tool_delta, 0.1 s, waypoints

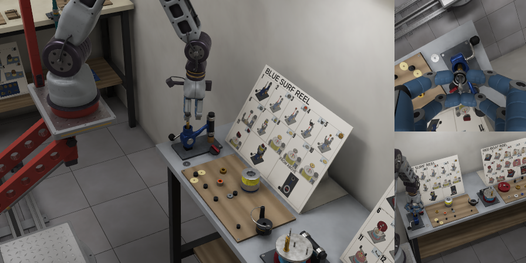R -8 973 1471, -7 100 1, -4 -1 100, 15, tips 18 -16 131, 18 16 131, -18 6 131, -18 -6 131. Base. Camera 1105, 1 58 82, 100 -1 0

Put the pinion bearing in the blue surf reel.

R500500514500500500486t500504498i500495498m500496498r500504498 B500500500
